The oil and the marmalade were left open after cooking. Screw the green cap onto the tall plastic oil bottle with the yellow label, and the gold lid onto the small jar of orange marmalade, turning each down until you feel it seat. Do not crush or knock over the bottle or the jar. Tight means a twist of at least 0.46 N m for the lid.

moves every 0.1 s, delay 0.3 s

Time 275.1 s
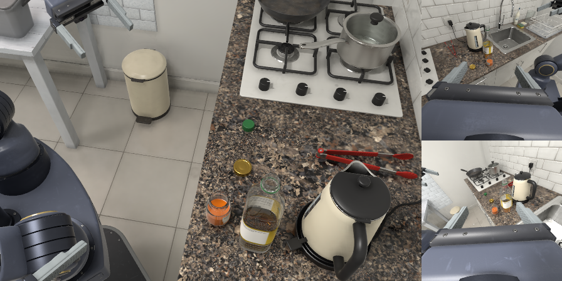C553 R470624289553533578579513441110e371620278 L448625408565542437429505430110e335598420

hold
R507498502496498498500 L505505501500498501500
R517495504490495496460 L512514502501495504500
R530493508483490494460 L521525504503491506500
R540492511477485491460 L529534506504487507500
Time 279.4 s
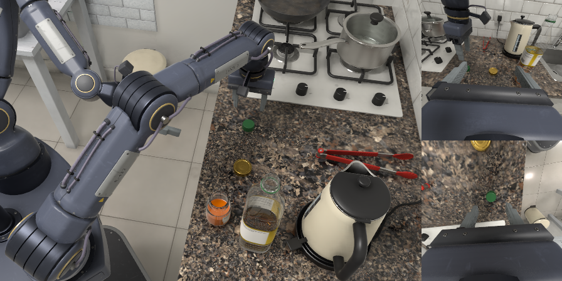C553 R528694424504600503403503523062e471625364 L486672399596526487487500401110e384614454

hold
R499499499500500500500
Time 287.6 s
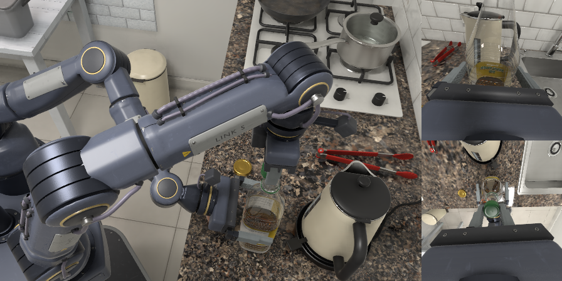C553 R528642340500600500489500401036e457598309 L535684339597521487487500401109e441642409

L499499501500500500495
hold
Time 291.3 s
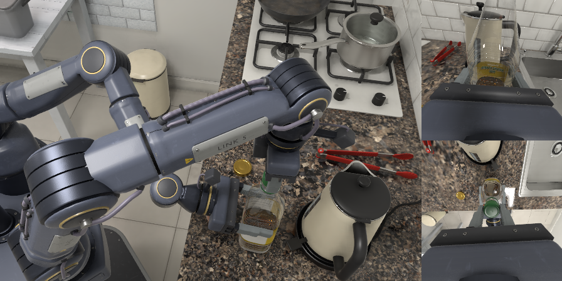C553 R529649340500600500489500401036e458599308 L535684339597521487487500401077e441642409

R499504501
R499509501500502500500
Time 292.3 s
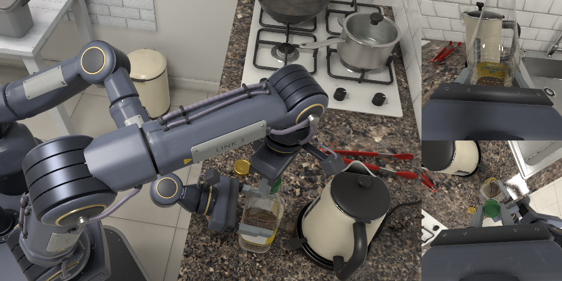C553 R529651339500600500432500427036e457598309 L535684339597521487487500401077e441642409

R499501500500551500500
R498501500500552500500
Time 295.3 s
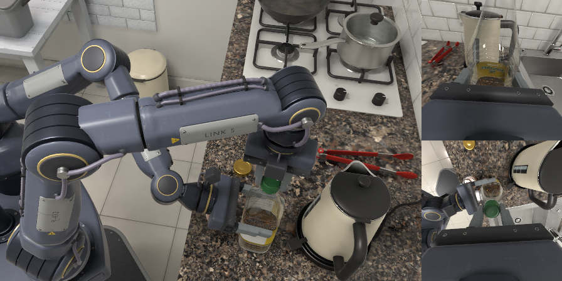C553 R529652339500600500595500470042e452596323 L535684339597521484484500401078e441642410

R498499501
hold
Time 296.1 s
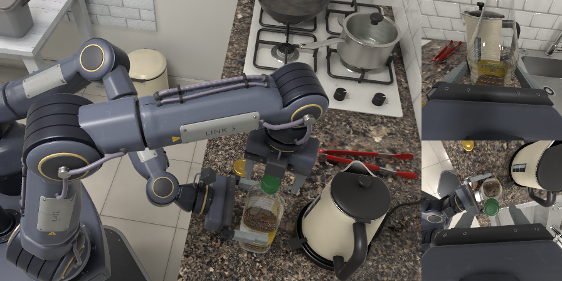C553 R529649339500600500595500468077e452596324 L532684340597521487487500401110e440641410

R470495523500455487500 L446509522500503499495
R470500525498454486500 L452518528500505499500
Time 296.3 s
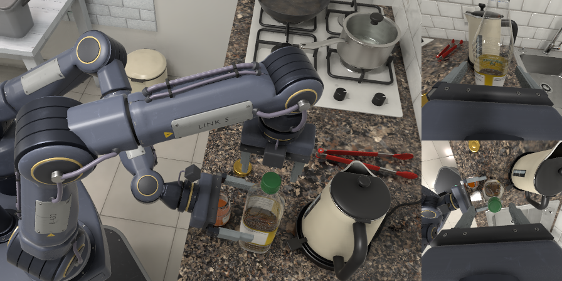C553 R527644342504600502598497483077e450595321 L523684341597521487487500401110e439638413

R471501524496454485500 L459524532500506499495
R474502523493453486500 L469528530499506498500
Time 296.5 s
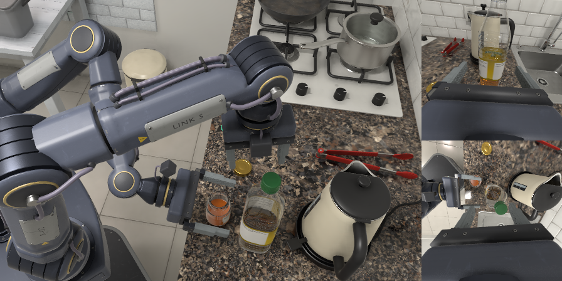C553 R520641346512599505598487515077e444593312 L510685344597520485485500401110e436635417

R479505522490452487500 L478531523499505498495
R491512520488452491500 L491529512
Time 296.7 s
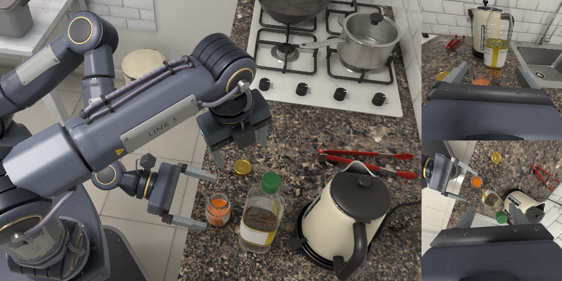C553 R514642351521597510584477549077e440594301 L500689350596519481481500402106e434634423

R501518516485452496500 L503521502500501500495
R507521514484451498500 L505511499
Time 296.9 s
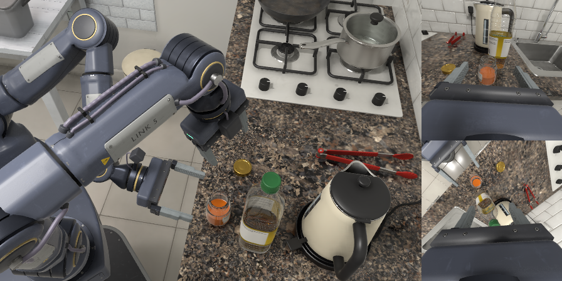C553 R508642356527595513558473577077e439595293 L494696356596518477476500403105e432637430

R508521514485450498500 L501504500500500500495
R507521514486450499500
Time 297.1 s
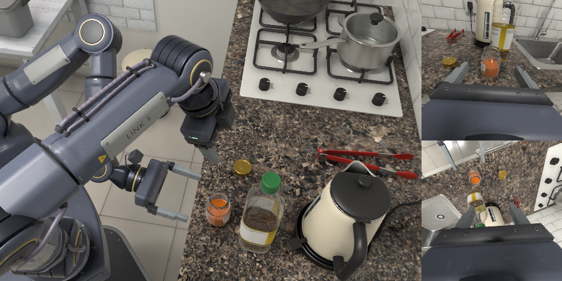C553 R507646360529595514525479595077e439596292 L493701357595517475475500403104e434642433

R507521514486450499500
R508521515487449499500
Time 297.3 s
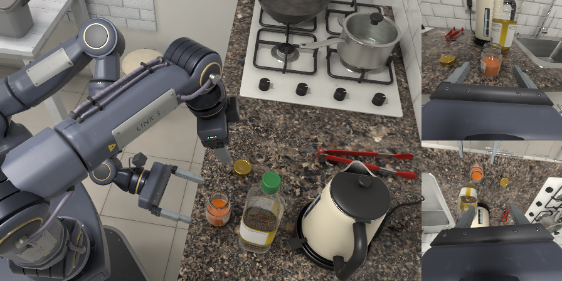C553 R509651363525596512488491599077e439594298 L494703357595518475475500403100e435645433

R508520515488450499500e511502529 L499499500500500500497
R507521514489449500500e513503527
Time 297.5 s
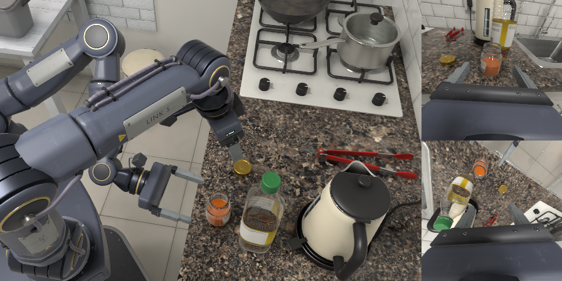C553 R511656366522597511451501587077e441593305 L494703357595517475475500403098e435645433

R507521514490449500500
R508521514491449500500
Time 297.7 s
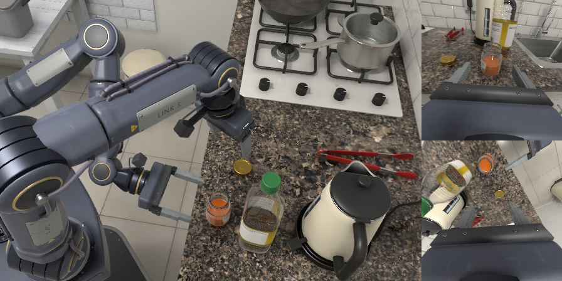C553 R513660370519598509422509562077e443593311 L494703357595518475475500403092e435645433

R508521514492449501500
R508521514492449501500
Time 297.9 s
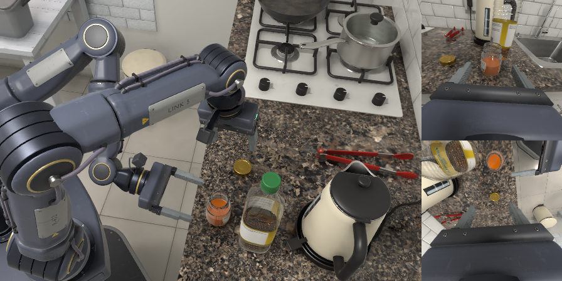C553 R514665373515599508404513527077e445594317 L494703357595518475475500403092e435645433

R508521514493449501500
R507521514494449502500
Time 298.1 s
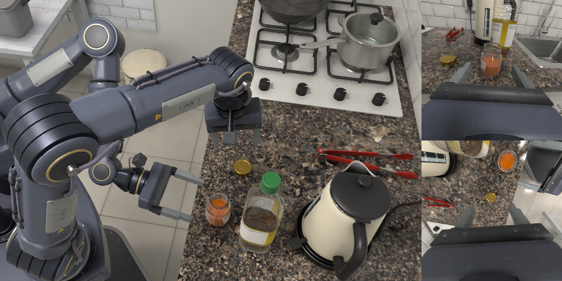C553 R516670376512599506402513488077e449595322 L494703357595518475475500403092e435645433

R507521514495448502500
R508521514496448502500e522515515
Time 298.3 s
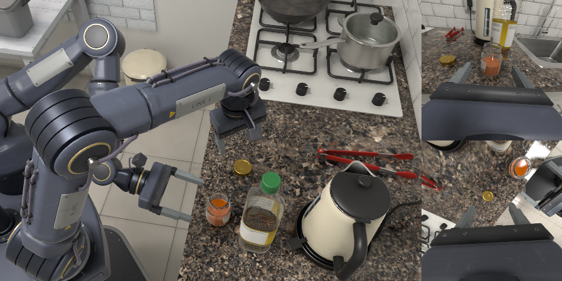C553 R518675379509599504414510451077e454597326 L494703357595518475475500403092e435645433

R508523514497450503500e522517515
R506529512498458503500
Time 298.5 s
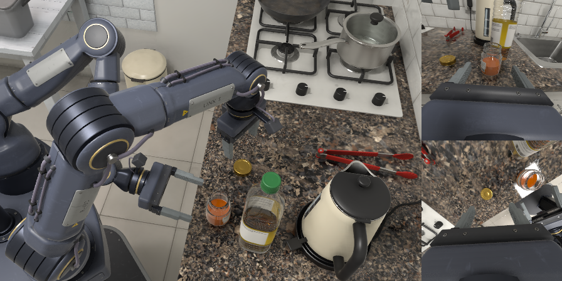C553 R520680383506600503439506421077e459600330 L494703357595518475475500403092e435645433

R504533508499470502500
R501531504500484500500
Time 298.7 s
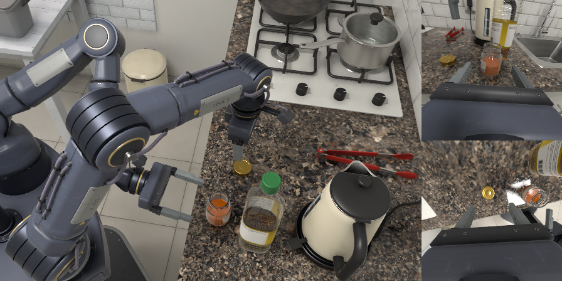C553 R522685386503600501475502403077e464603333 L494703357595518475475500403092e435645433

R499524501500495499500
R498512500500499500500
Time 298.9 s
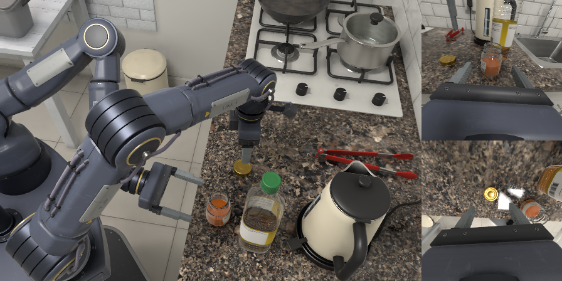C553 R523692388500600500503500400077e469607336 L494703357595518475475500403092e435645433

hold
hold
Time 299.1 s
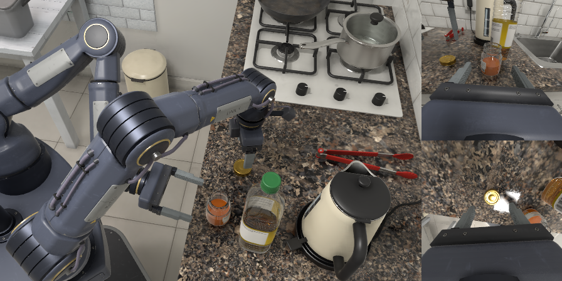C553 R524699389500600500512500401077e472610338 L494703357595518475475500403092e435645433

hold
R499510500 L509503497
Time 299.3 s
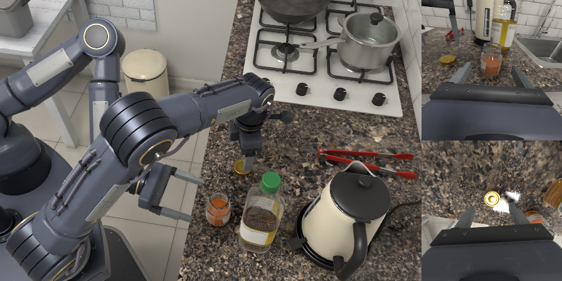C553 R524701389500600500513500401077e473611338 L494703357595518475475500403092e435645433

R499521500 L520508494e506507492
R500528500 L527509491
R500527500 L529506490
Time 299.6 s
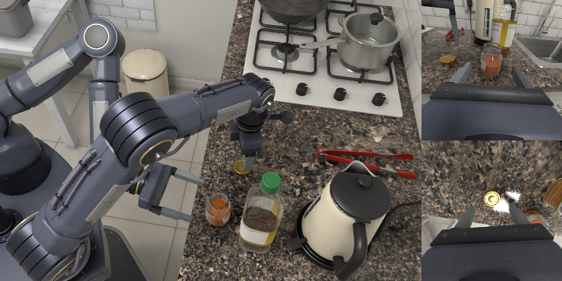C553 R524701389500600500513500401077e473611338 L494703357595518475475500403092e435645433

R498522499 L524503492
R498514499 L515501495
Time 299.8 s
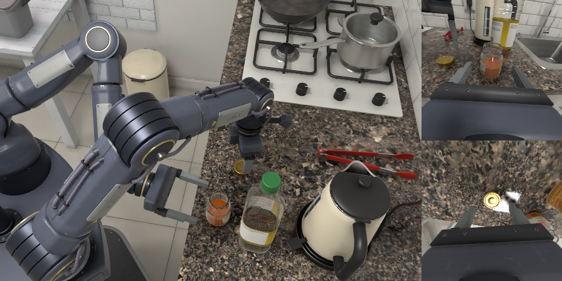C553 R524706389499600500513500401077e474612339 L499705356595517475475500403092e436646431

R498507500 L507500497
hold
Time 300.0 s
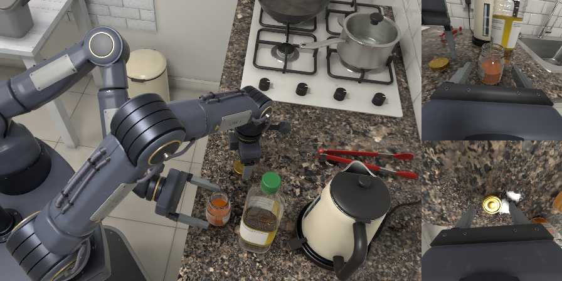C553 R524712389499600500513500401077e476614341 L506707354595517475475500403092e438649429

R499499500
R499499500500500499460 L498499500500500500460
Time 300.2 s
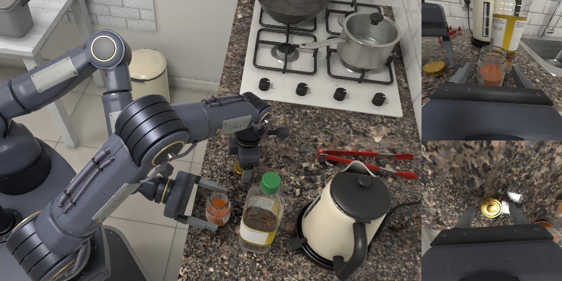C553 R524716389499600500513500401077e477615342 L510707353595517475475500403092e439650428

R499499500500500499460 L499499500500500500460
R499499500500500500460 L499499500500500500460
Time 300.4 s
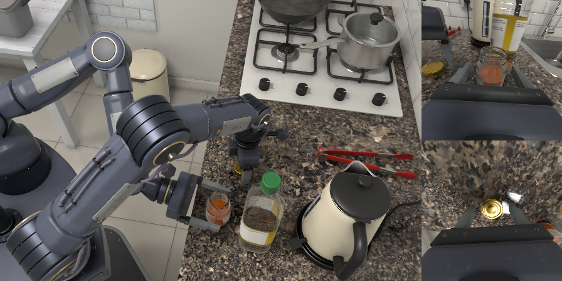C553 R524716389499600500513500401077e477615342 L511707353595518475475500403092e439650428

R499499500500500500460
R499499501500500500460 L499499501500500499460
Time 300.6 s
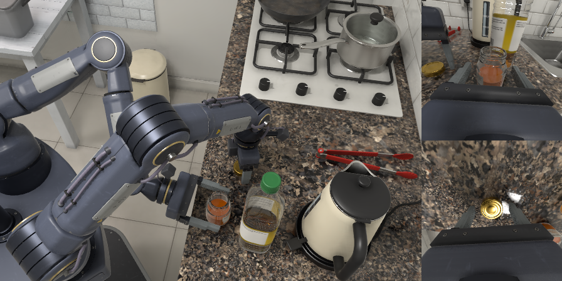C553 R524717389500600500513500401077e477615342 L510707353595518475475500403092e439650428

R498499501500500500490 L498499501500500499460
R498499500500500500490 L498500500500500500490
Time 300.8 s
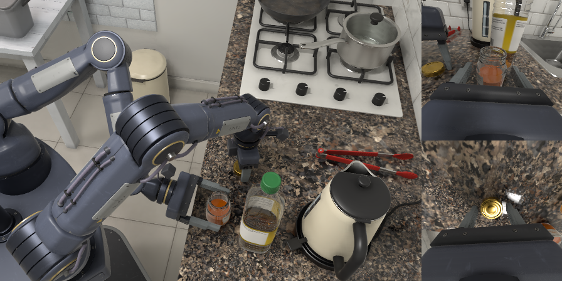C553 R524716389500600500513500401058e477615342 L510707353595518475475500403082e439650428

R499499500500500500490 L499500500500500500490
L499500500500500500490
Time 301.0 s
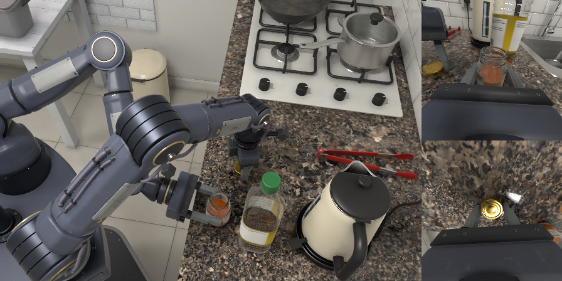C553 R524716389500600500513500401051e477615342 L511707353595517475475500403059e439650428

R499499500
hold
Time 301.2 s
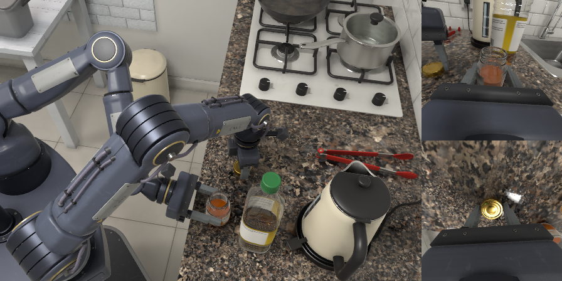C553 R524716389500600500513500401051e477615342 L510707353595517475475500403059e439650428

hold
hold
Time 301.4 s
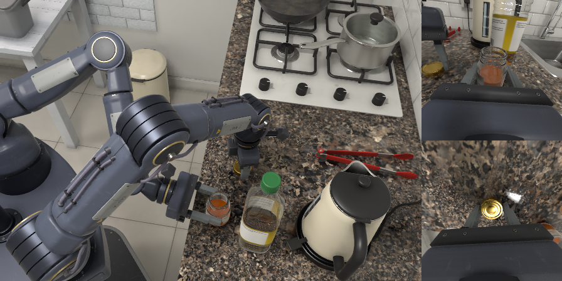C553 R524716389500600500513500401051e477616342 L510707353595517475475500403059e439650428

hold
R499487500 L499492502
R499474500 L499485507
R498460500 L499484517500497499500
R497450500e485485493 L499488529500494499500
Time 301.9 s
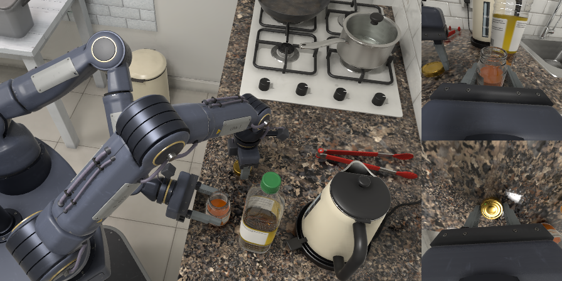C553 R524716389500600500513500401051e477616342 L510707353595517475475500403059e439650428

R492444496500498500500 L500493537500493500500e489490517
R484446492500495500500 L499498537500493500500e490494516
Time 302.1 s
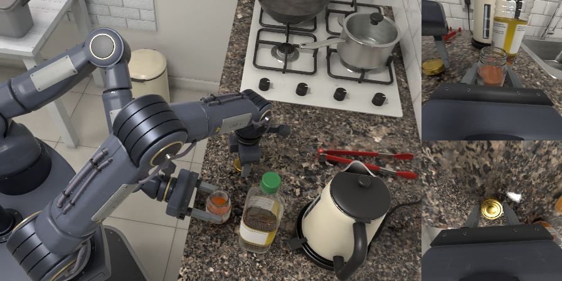C553 R524711389500600500513500401051e476614340 L511705354595518475475500403059e438648429

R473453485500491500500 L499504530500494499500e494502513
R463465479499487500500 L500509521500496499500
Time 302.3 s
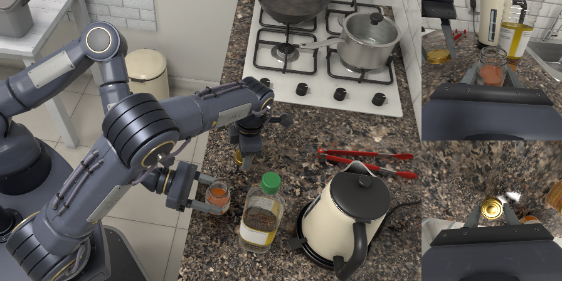C553 R524700389500600500513500401052e472610338 L510702361596517480479500402059e436645432

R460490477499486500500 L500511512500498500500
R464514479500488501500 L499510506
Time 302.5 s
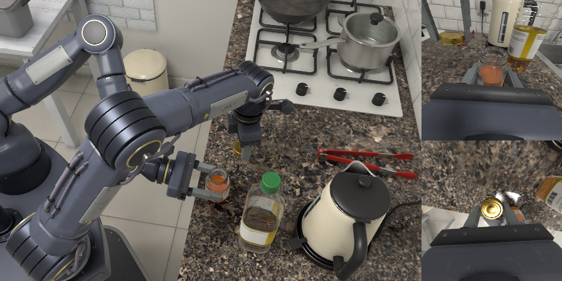C553 R521688387500600501516501401052e468605333 L510702369597518485484500401059e433644436

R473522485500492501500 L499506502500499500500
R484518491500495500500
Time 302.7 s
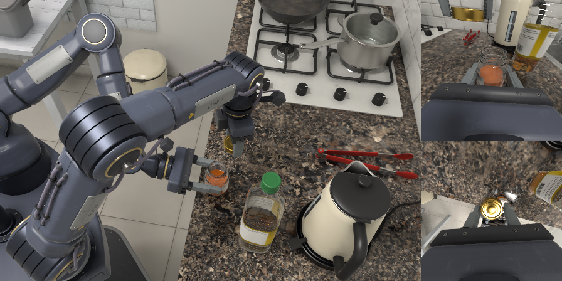C553 R513680382501600500526500403052e461601326 L510704374598517488487500401059e432645438

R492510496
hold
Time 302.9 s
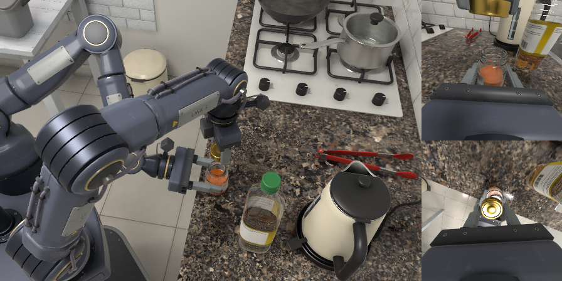C553 R506683377500600500535500406052e458598320 L510707375598518488488500401059e433647439

hold
hold
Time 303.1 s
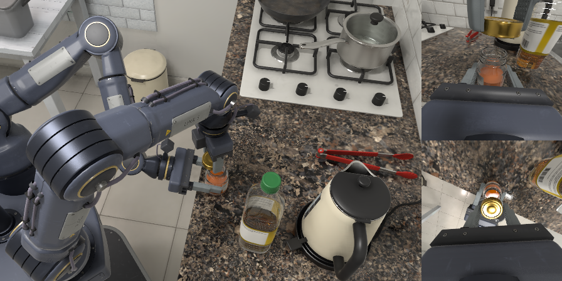C553 R502687375500600500538500408051e457598318 L510707375598517489489500401059e433647439

hold
hold
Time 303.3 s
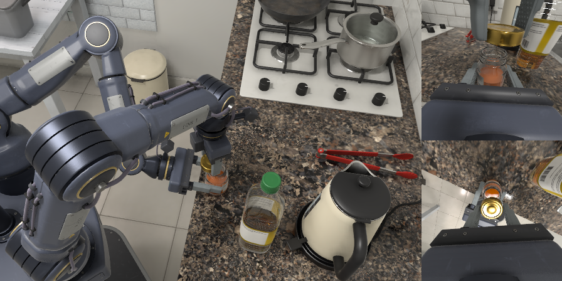C553 R502688374500600500539500408051e457598318 L510707375598517489489500401059e433647439

R499500499
hold
R500500500
hold
R499499500
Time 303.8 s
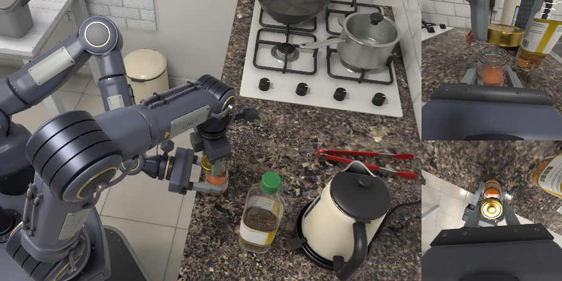C553 R502688374500600500539500408051e457598318 L510707375598517489489500401059e433647439

R499500500
R504504502
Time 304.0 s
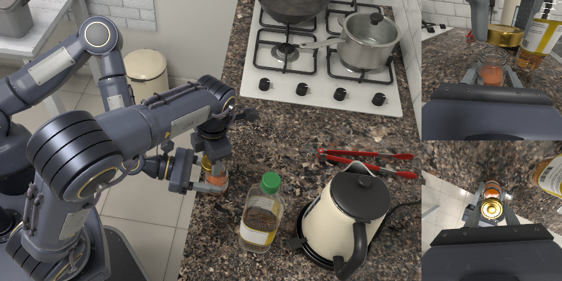C553 R502688374500600500539500408051e457598318 L510707375598517489489500401059e433647439

R509508503
R509510503
R504509502
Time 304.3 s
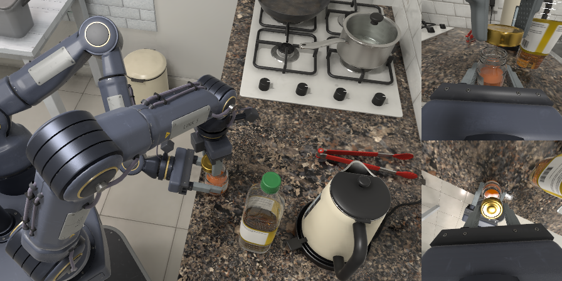C553 R502688374500600500539500408051e457598318 L510707375598517489489500401059e433647439

R500506500
R499504499
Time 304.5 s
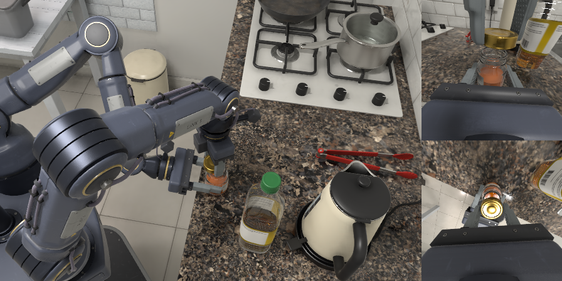C553 R504690375500600500539500408051e459599320 L510707375598517489489500401059e433647439

R499502500
hold
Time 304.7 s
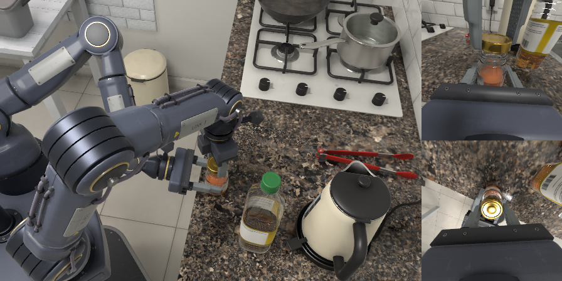C553 R506693376500600500539500408051e460600321 L510707375598517489489500401059e433647439

hold
hold
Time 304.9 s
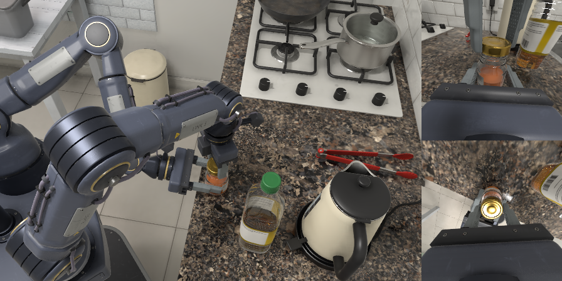C553 R506694375500600500539500408051e460600321 L510707375598517489489500401059e433647439

R499500500
R499502500
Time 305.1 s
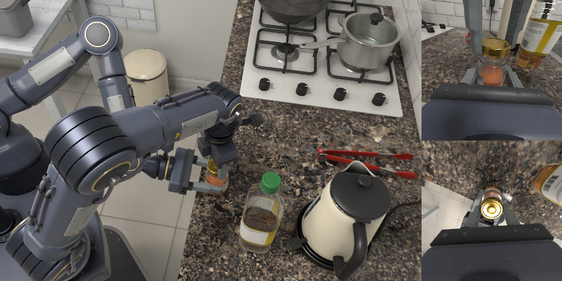C553 R506694375500600500539500408051e461600321 L510707375598517489489500401059e433647439

R499503500
R499502500
hold
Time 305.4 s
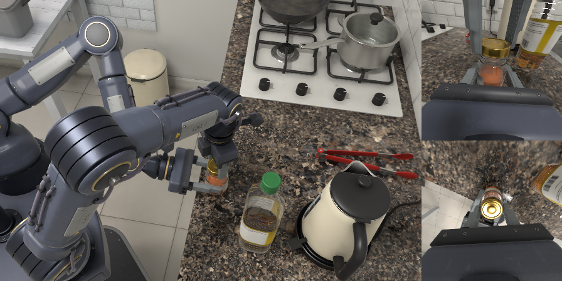C553 R506694375500600500539500408051e461600321 L510707375598517489489500401059e433647439

hold
hold
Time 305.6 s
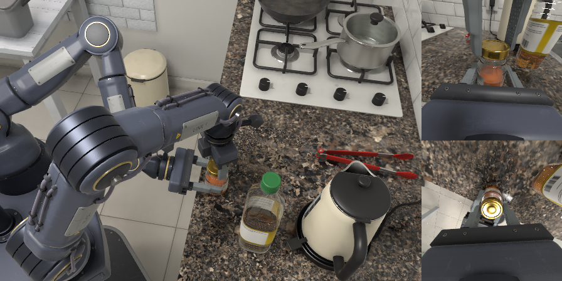C553 R506695375500600500539500408051e461600322 L510707375598517489489500401059e433647439

R499502500
R499505500500502500500
R499503500500513500500
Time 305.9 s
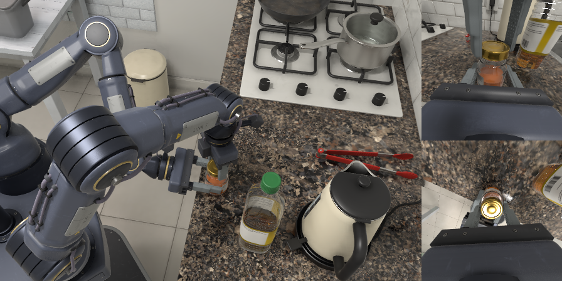C553 R506695375500600500539500408051e461600322 L510707375598517489489500401059e433647439

R499501500500526500500
R499501500500538500500
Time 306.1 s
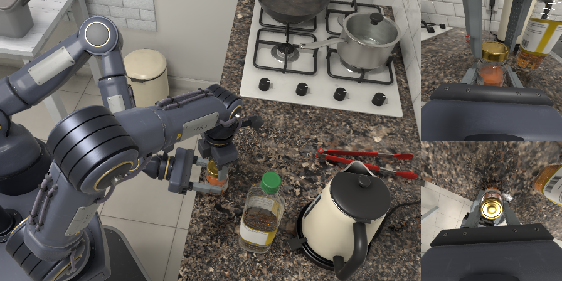C553 R506696375500600500538500408051e461600322 L510707375598517489489500401059e433647439

R499501500500547500500e495497511
R499501500500550500500
